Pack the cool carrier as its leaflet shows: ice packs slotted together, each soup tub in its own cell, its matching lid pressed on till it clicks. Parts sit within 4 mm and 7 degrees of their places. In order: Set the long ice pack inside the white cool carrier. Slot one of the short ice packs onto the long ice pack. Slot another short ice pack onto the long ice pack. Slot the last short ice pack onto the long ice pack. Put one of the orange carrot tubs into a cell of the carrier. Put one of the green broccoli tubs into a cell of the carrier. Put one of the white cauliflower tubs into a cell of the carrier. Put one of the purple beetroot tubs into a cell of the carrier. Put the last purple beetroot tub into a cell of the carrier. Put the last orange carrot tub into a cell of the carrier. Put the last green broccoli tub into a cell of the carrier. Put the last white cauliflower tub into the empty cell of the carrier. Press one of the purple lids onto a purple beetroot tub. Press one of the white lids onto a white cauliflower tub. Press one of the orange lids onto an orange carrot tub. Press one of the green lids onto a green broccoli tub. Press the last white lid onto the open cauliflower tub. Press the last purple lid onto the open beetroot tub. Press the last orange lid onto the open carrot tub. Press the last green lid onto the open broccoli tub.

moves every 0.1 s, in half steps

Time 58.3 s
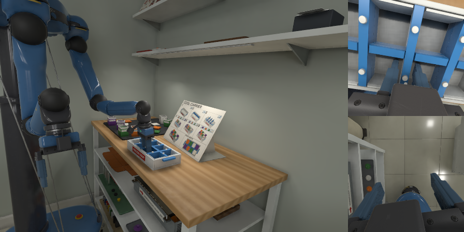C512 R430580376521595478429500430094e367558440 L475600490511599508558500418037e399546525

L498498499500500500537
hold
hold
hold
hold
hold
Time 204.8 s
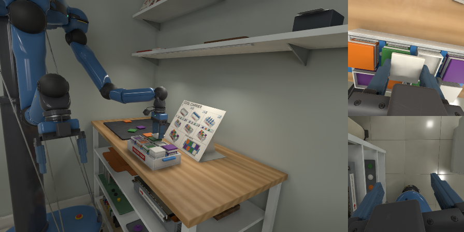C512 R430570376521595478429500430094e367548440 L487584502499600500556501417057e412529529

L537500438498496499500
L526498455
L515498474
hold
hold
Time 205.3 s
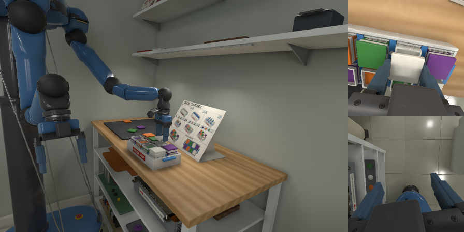C512 R430570376521595478429500430094e367548440 L493584492499600500557500418057e420520522

hold
L500508500
L501518498
L501520498501500498500
L503520499
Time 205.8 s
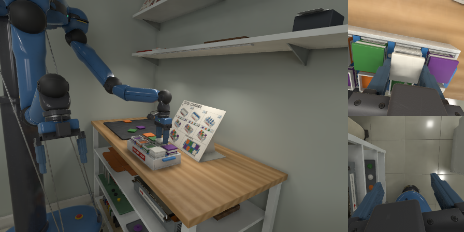C512 R430570376521595478429500430094e367548440 L493587491500600500557500418057e420520522

L499522502
L499520502
L499520502
L500522500
L500526500
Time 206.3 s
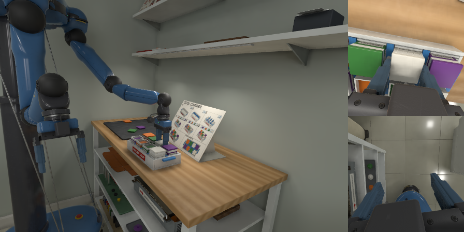C512 R429569376522595478429500430094e367548440 L493590492501600500557500418057e421518522

L500528500
hold
L500524500
L499516502
L499504502
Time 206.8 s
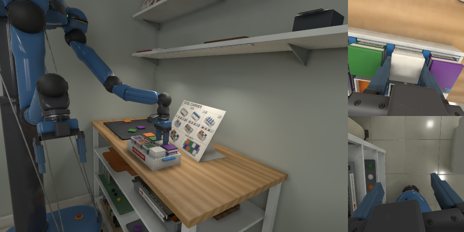C512 R429570376522595478429500430094e367548440 L493590492500600500557500418057e421519522

L500500500
hold
L500498500
hold
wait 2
L500498500500500500510
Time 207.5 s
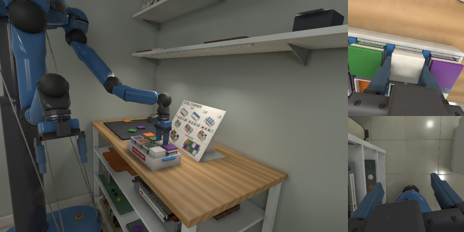C512 R430570376521595478429500430094e367548440 L493590492500600500557500418057e420519522

L500498500500500500507
hold
hold
hold
hold
L498492499
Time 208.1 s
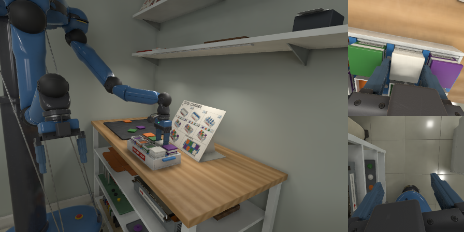C512 R430570376522595478429500430094e367548440 L493590492500600500557500418064e420519522

L498474499
L495454511
L488442533
L477452559
L467474582500498500500
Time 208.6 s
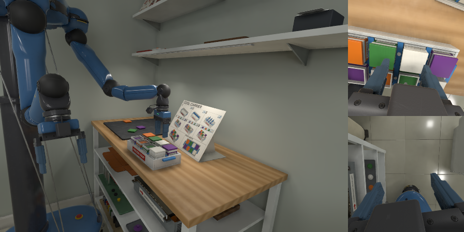C512 R430570376521595478429500430094e367548440 L491579498501600500557500418064e416525526

L462492597
L460500603501498503500
L460502603
L459504600502498501500
L459504600
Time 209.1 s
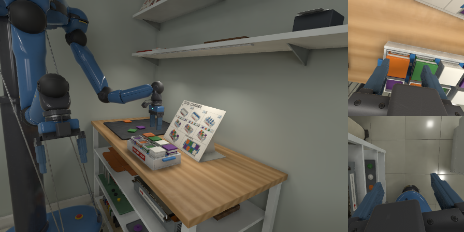C512 R430570376521595478429500430094e367548440 L481578525500600500559499419064e403536540

L459504600501498498500
L461502602
L461502602502498497500
L462502600501496496500
L461504599502498497500
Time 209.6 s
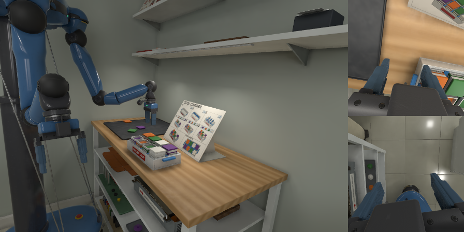C512 R430570376522595478429500430094e367548440 L470578553503600500561498421064e391542549

L461502599504498498500
L462502600
L461502602503498499500
L459504600
L461502599502498501500
